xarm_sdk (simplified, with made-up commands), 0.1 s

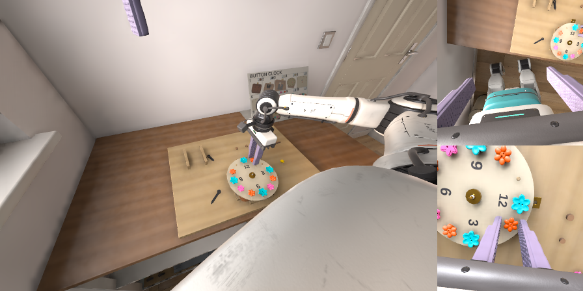R 371 -411 70, 0 0 -100, 95 -31 0, 31. L 340 -30 531, 0 0 -100, 0 -100 0, 128. Base. Camera 136 -49 542, 57 -43 -70, -60 -80 0
right.set_servo_cartesian([371.0, -411.1, 70.4, -179.9, -0.2, 72.0])
right.set_gripper_position(204)
left.set_servo_cartesian([340.3, -29.6, 530.7, 180.0, 0.0, 0.0])
left.set_gripper_position(850)
base.move(0.0, 0.0, 0.0)

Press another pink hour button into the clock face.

right.set_servo_cartesian([373.6, -414.3, 81.4, -179.9, -0.1, 72.0])
left.set_servo_cartesian([340.2, -29.5, 530.8, 180.0, 0.0, 0.1])
base.move(-0.2, 0.0, 0.0)
